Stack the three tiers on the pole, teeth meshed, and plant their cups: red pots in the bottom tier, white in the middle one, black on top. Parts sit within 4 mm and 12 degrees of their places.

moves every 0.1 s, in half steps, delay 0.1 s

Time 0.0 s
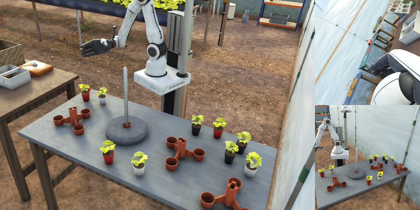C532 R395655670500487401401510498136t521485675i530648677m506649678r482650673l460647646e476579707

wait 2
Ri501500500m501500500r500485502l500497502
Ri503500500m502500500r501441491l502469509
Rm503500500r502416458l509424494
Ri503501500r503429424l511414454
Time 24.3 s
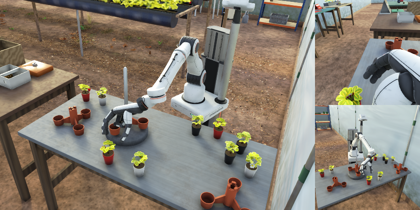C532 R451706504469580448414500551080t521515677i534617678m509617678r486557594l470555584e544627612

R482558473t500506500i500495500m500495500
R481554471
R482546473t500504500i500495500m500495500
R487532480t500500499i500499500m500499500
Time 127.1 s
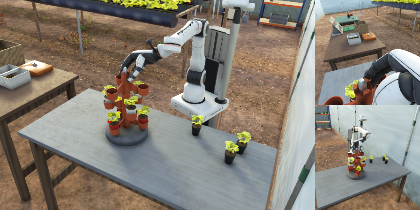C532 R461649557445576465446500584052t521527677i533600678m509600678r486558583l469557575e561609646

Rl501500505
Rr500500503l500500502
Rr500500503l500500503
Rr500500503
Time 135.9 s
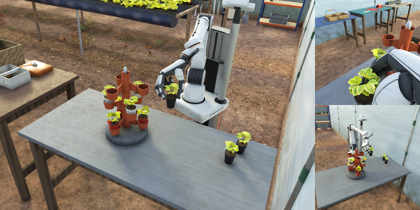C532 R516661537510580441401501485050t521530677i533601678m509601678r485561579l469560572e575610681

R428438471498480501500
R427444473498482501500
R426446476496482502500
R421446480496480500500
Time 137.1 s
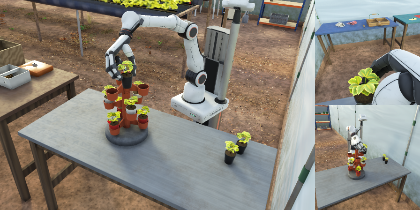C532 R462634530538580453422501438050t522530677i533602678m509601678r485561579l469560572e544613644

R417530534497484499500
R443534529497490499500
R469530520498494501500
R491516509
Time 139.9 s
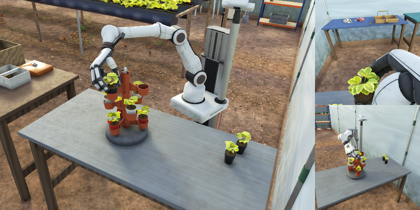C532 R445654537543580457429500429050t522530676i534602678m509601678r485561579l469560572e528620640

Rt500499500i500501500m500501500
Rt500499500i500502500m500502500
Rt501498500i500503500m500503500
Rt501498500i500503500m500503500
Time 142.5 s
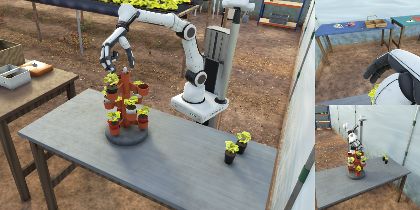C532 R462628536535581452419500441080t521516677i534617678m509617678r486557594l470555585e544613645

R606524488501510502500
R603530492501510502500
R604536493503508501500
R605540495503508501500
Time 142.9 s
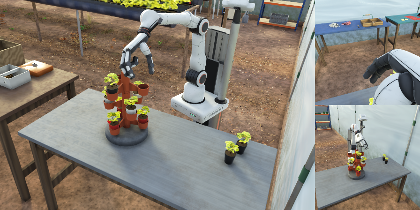C532 R488634532529581450414499449080t521516677i534617678m509617678r486557594l470555585e566608660

R604542498502508499500
R601542501502506499500
R599546502502506499500
R598546505502506499500
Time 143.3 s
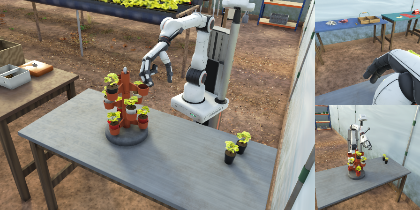C532 R508643532526582449411499454080t521516677i534617678m509617678r486557594l470555585e573608670

R596546506501506497500
R597546507499506498500
R595548508499506498500
R598550509501506497500
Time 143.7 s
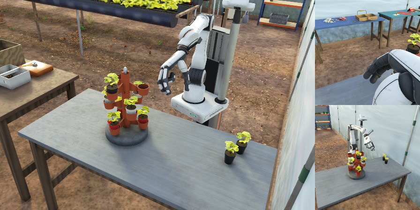C532 R529653533523581447409499459080t521516677i534617678m509617678r486557594l470555585e575610682

R598550509501506497500
R599548511502506499500
R595548513501506497500
R597550512501504497500
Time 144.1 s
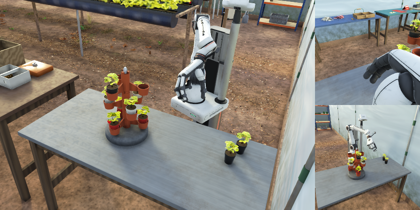C532 R553666535519581445406499465080t521516677i534617678m509617678r486557594l470555585e567611688

R597552512501504497500
R597552512501504497500
R597550512501504497500
R594550511501504497500
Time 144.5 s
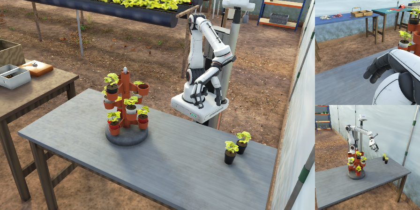C532 R572675537518581443405499469080t521516677i534617678m509617678r486557594l470555585e562611685

R594550509501504497500
R595552506500504496500
R594554505498504496500
R589556498
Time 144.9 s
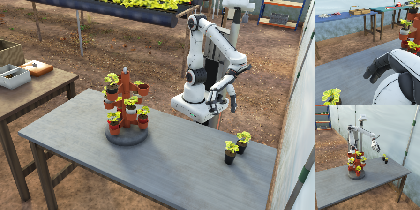C532 R594686539516580442404499473080t521516677i534617678m509617678r486557594l470555585e562608673

R583560490501502497500
R567556484
R545544482
R521524488
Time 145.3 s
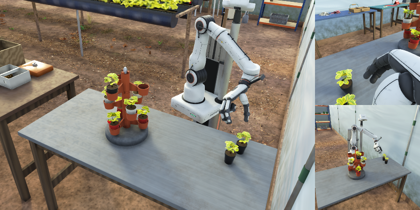C532 R612699537514579441403499475080t521516677i534617678m509617678r486557594l470555585e573608658

R505510496
hold
hold
hold
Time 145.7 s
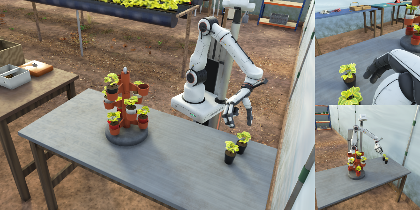C532 R615702535515579441403500474080t521516677i534617678m509617678r486557594l470555585e575608655

hold
hold
R496498500
hold
hold
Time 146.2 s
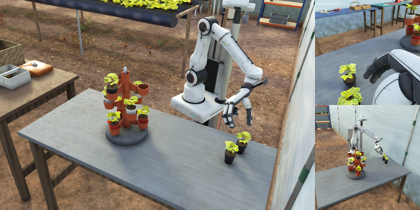C532 R615702535516579441403500474080t521516677i534617678m509617678r486557594l470555585e575608655

hold
R499520494
R502540486
R505554481
R505558476t500505500i500497500m500497500
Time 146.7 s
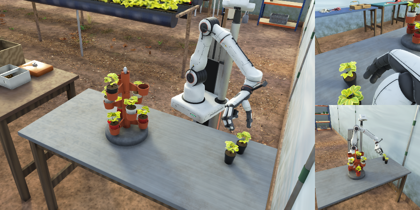C532 R615707534516580441403500474080t521516677i534617678m509617678r486557594l470555585e578609652

R506562469t500507500i500495500m500495500
R506558464i500495500m500495500
R506546469t500504500i500495500m500495500
R505534476i500499500m500499500
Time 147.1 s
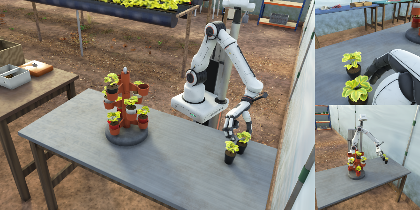C532 R617720527515580441403500475070t521522677i534613678m509613678r486557594l470555585e585612641

R503516488t500505499i499497499m500497499r500501497l500501497
Rt500499500i500499500m500499500r500500501l501500500
Rt500503500i500497500m500497500r500500499l500500499
R498498501t500498500i500499500m500499500r500500502l500500502
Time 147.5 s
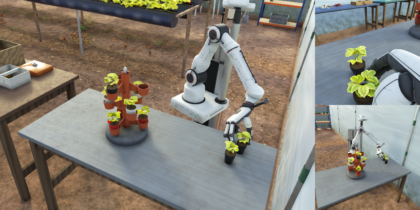C532 R618725523515579441403500475063t521525676i533610678m509610678r486557592l470556583e589614637

Rt500502500i500498500m500498500l500500501
Rt500504500i500495500m500495500
Ri500496500
Rt500504500i500495500m500495500
Rt500503500i500496500m500495500
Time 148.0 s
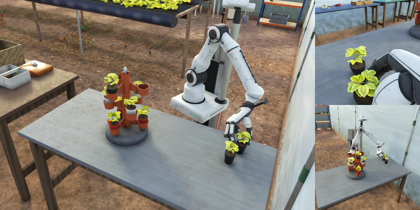C532 R618725523516579441403500474056t521528676i534605678m509605678r486557594l470555585e589614637

Rt500503500i500496500m500495500
Rt500499500i500501500m499500500
Rt500504500i500499500m500500499r500500499l501500499
Rt500508499i500498500m500498499r500500496l501500496
Rt501509498i500496499
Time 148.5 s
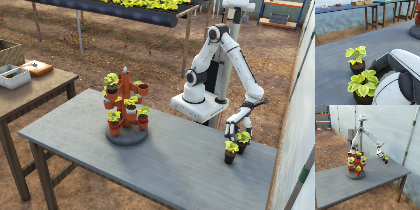C532 R618725523516579441403500474053t521528677i534603678m508602678r486557594l470555585e589614637

Rt500509498i499495499m500495499r500500496l501501496
Ri499494499m500494499r500500496l501501496
Rr500500496
Rt501508499m500495499r500501496l500501497
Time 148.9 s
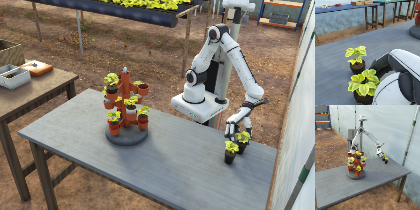C532 R618725523516579441403500474050t521531676i534602678m509601678r486557589l470556579e589614637

Ri500496499m500496499r500501496l500501497
R498494501
R498476501r500501496l500501497
R495454502500502500500
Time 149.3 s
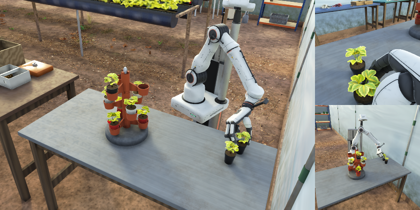C532 R618724523515580441403500474050t521530676i534601678m509601678r486558584l470558575e588613637

R475434509500506500500
R453424517500510500500r499502498l500501498
R434424525500514500500
R423428528500516500500
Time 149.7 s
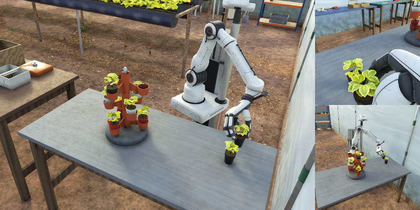C532 R613711525513579441402500478050t521530676i534601678m509601678r486559581l469559573e582610644

R416432528500518500500r500502499
R417434530500520500500
R415436531499520503500
R415436531499520503500
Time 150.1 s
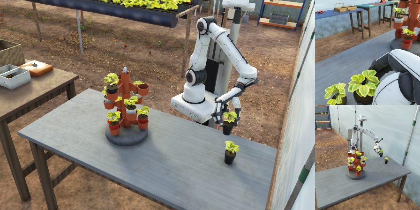C532 R595696531506580440400501491050t521530676i534601678m509601678r486561579l469559572e572608657

R413434532500520500500
R413436532500520500500
R413436532499520503500
R415438531499518503500
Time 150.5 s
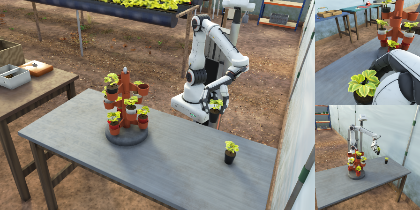C532 R573681539497579439400501506050t521530676i534601678m509601678r486561579l469559572e565608671

R413438532501518502500
R413440532501518502500
R409438531499520503500
R409440531499518503500
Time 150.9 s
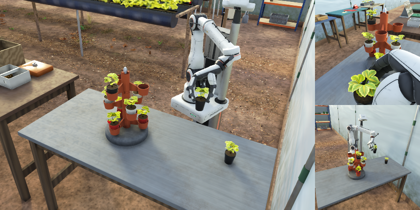C532 R557669545491580440401501517050t521530676i534601678m509601678r486561579l469559572e563609678

R407442532501518502500
R405444533501518502500
R405446533499516503500
R405450533499516503500
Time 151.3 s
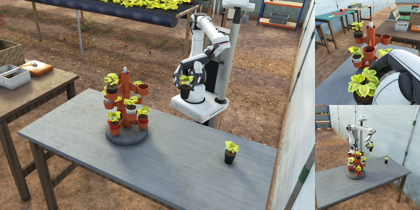C532 R536657552484580442404501528050t521530676i534601678m509601678r486561579l469559572e565611685

R403452534499514503500
R401456533499514503500
R397458534501514502500
R399464534501512502500
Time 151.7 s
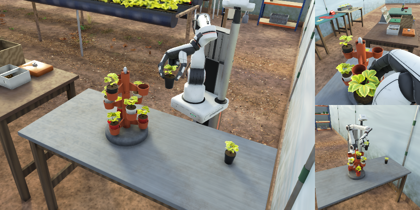C532 R515647559478580443407501537050t521530676i534601678m509601678r486561579l469559572e571612688

R395470533499512503500
R395476533499510503500
R394480532500508504500
R392486532500508504500
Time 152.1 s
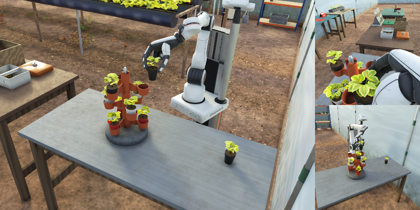C532 R493640567475580445410501543050t521530676i534601678m509601678r486561579l469559572e578611685

R392494532499508503500
R390500533499508503500
R394508532
R401514528
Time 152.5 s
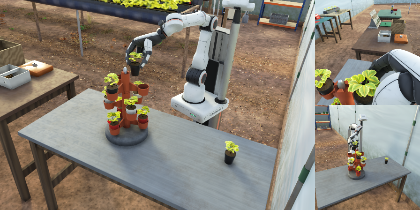C532 R469638573472580446412501547050t521530676i534601678m509601678r486561579l469559572e579609676

R422516521
R447516514
R474510509
hold
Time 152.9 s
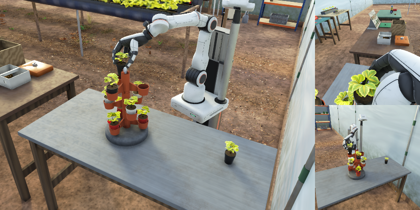C532 R452641578472580446412501547050t521530676i534601678m509601678r486561579l469559572e576608669

hold
hold
hold
hold
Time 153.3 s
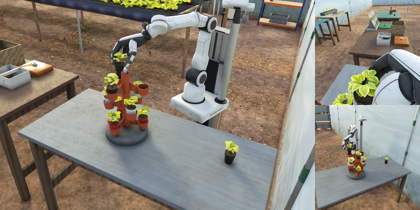C532 R451642578470579447412500548050t521530676i534601678m509601678r486561579l469559572e576608669

R500500500
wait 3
R503514503
R504530505
R504538505
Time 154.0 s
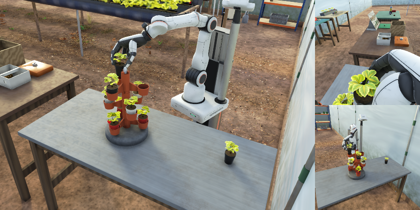C532 R452643578470579447412500548050t521530676i534601678m509601678r486561579l469559572e577608669

R502538504
R501536502
R500528500
R500514500
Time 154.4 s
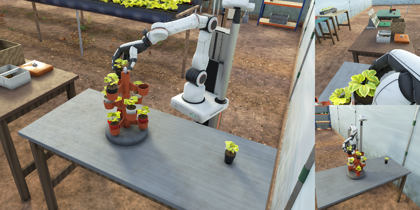C532 R452652579470579447412500548050t521530676i534601678m509601678r486561579l469559572e577608670

hold
hold
hold
hold
Rt501507499i499497500m500497499
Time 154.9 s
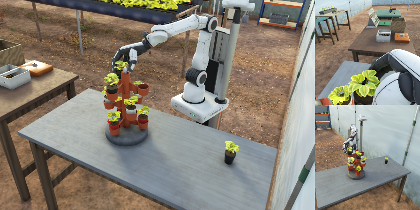C532 R452654578470579447412500548050t521530676i534601678m509601678r486561579l469559572e577608670

Rt500502500i500499500m500499500
Rt500499500i500501500m500501500
Rt500499500i500501500m500501500
Rt500498500i500502500m500502500
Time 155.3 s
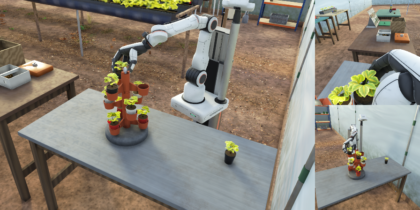C532 R452654578470579447412500548053t521528676i534602678m509602678r486561579l469559572e577608670

Rt500498500i500503500m500503500
Rt500496500i500504500m500504500
Rt500497500m500505500r500498505l501498505
Ri500502500l500498504
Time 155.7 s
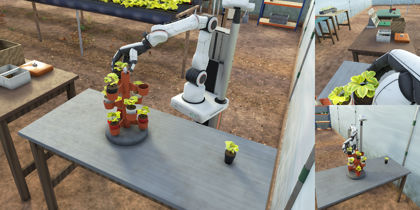C532 R452654578470579447412500548060t521525676i534606678m509606678r486561580l469559573e577608670

Ri500502500r500497510l501497508
Rr500499506l500499504
Rr499500505
Rr500500503l500500502
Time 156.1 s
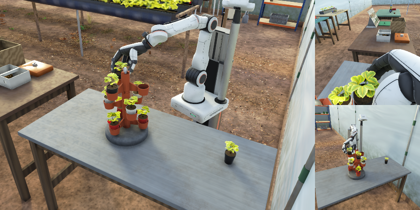C532 R452654578470579447412500548062t521525676i534608678m509608678r486558589l469556580e577608670

Rr500500503
Rl501500502
R502496504t500497500i500503500m500503500r500499502l501500502
R508488518t500496500i500504500m500504500l501500502
R520476535l500500502
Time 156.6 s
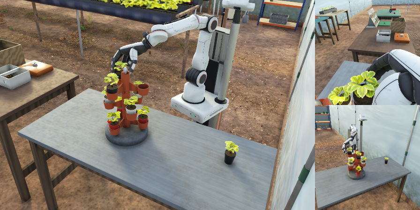C532 R452654579471579447412500548065t521523676i534610678m509610678r486558593l470556582e578608670

R534466546502504499500r500500501l500499502
R548464549504508498500t500498500i500502500m500502500
R570478526507512495500t500495500i500505500m500505500
R590494502508518494500
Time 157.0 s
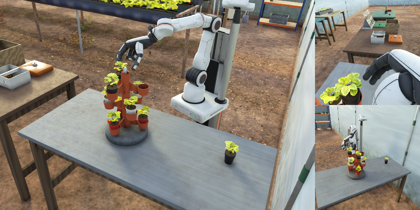C532 R461647589469580449415500552071t521520676i534613678m509613678r486557594l469555585e585610677

R597512477508514494500
R595524463507508495500
R594530454505502496500
R591532449503496497500
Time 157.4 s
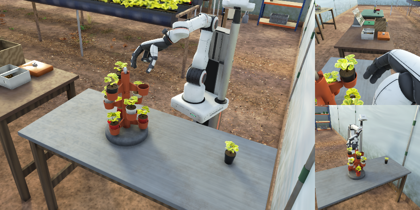C532 R484651583466583456420499560079t521516676i534617678m509617678r486557594l469555585e580612686

R590534447502490495500
R590538447500488496500
R588536448499486498500
R588536448499484498500
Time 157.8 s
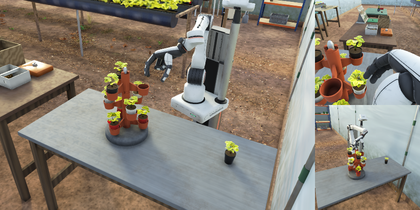C532 R501657573469584455417499556079t521516676i534617678m509617678r486557594l469555585e575611687

R587536449498482496500
R588536448499480498500
R587534450497480499500
R588534452497480497500
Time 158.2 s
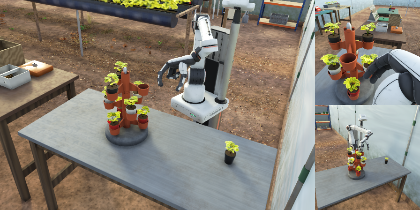C532 R521665561474583451411498545079t521516676i534617678m509617678r486557594l469555585e569610685

R588536452497480497500
R588534452496478500500
R589534454496478500500
R589534454495478498500
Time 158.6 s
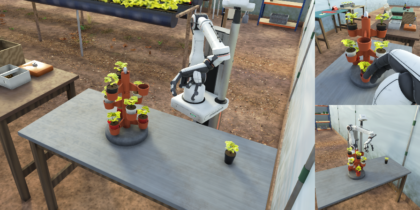C532 R541672551480582446405498532079t521516676i534617678m509617678r486557594l469555585e566609679

R589536454495478498500
R590536456495480498500
R591536458495480498500
R589536459497480497500
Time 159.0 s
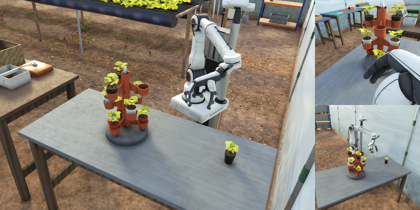C532 R561680540488580441402499519079t521516676i534617678m509617678r486557594l469555585e566608671

R588538457497480499500
R589540454496482500500
R587542455495484498500
R582546453497486497500
